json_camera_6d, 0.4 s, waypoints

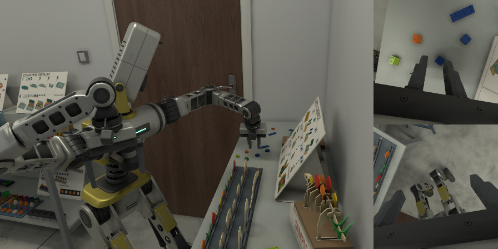R -168 124 741, 10 94 34, -90 23 -38, 110. L 311 98 1385, 20 76 62, 95 1 -32, 27. Base. Camera 651, -10 -93 -34
{"right": {"position": [-0.168, 0.124, 0.741], "rotation": [0.431, 0.268, -0.862, -0.897, 0.230, -0.377], "gripper": 0.110}, "left": {"position": [0.311, 0.098, 1.385], "rotation": [0.245, -0.650, 0.719, 0.948, 0.007, -0.317], "gripper": 0.027}, "base": [0.000, 0.000, 0.000]}

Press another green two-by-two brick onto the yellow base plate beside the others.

{"right": {"position": [-0.168, 0.124, 0.741], "rotation": [0.431, 0.268, -0.862, -0.897, 0.230, -0.377], "gripper": 0.110}, "left": {"position": [0.279, 0.109, 1.369], "rotation": [0.025, -0.448, 0.894, 0.994, -0.080, -0.068], "gripper": 0.027}, "base": [0.000, 0.000, 0.000]}
